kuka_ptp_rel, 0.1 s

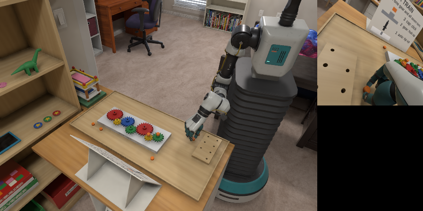R joints -3 8 119 -16 -84 40, 396 -325 28, 0 0 -100, 77 -63 0, 5, tips 15 32 125, 15 61 127, 7 44 74, -10 40 66, -21 39 60. Torso joints 330. Base. Camera 1167 -302 886, -73 -20 -65, -27 96 1

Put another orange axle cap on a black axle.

PTP_REL {A1 0.95, A2 1.57, A3 1.59, A4 1.18, A5 -2.73, A6 1.01}
GRIP(0.0)
SET_thumb({thumb_x -0.1, thumb_y 4.7, thumb_z -1.9})
SET_index({index_x 0.2, index_y -3.8, index_z -0.9})
SET_middle({middle_x 0.0, middle_y 0.0, middle_z -1.0})
SET_ring({ring_x 0.0, ring_y -1.0, ring_z -2.0})
SET_little({little_x 1.0, little_y 0.0, little_z -2.0})
